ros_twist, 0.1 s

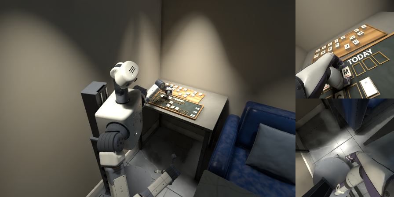R 285 -30 622, -74 26 -62, 68 25 -69, 96, tips 15 -12 123, 21 106 124, 4 106 125, -13 107 122, -28 104 102. L 238 687 797, 20 -5 -98, -33 -94 -3, 19, tips 15 -23 124, 15 -69 125, 6 -45 63, -10 -42 56, -22 -42 51. Base. Camera 371 -681 1672, -21 81 -54, 97 24 -2

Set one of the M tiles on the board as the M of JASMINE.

right_twist: {linear: {x: 0.000, y: 0.000, z: 0.000}, angular: {x: 0.00, y: 0.00, z: 0.00}}
right_gripper: {position: 0.096}
right_thumb: {thumb_x: 0.000, thumb_y: 0.000, thumb_z: 0.000}
right_index: {index_x: 0.000, index_y: 0.000, index_z: 0.000}
right_middle: {middle_x: 0.000, middle_y: 0.000, middle_z: 0.000}
right_ring: {ring_x: 0.000, ring_y: 0.000, ring_z: 0.000}
right_little: {little_x: 0.000, little_y: 0.000, little_z: 0.000}
left_twist: {linear: {x: 0.005, y: 0.002, z: -0.014}, angular: {x: 0.00, y: 0.00, z: 0.00}}
left_gripper: {position: 0.017}
left_thumb: {thumb_x: 0.000, thumb_y: 0.041, thumb_z: 0.010}
left_index: {index_x: -0.001, index_y: -0.041, index_z: 0.010}
left_middle: {middle_x: 0.000, middle_y: 0.000, middle_z: 0.000}
left_ring: {ring_x: 0.002, ring_y: 0.011, ring_z: 0.001}
left_little: {little_x: 0.000, little_y: 0.000, little_z: 0.000}
cmd_vel: {linear: {x: 0.000, y: 0.000}, angular: {z: 0.00}}
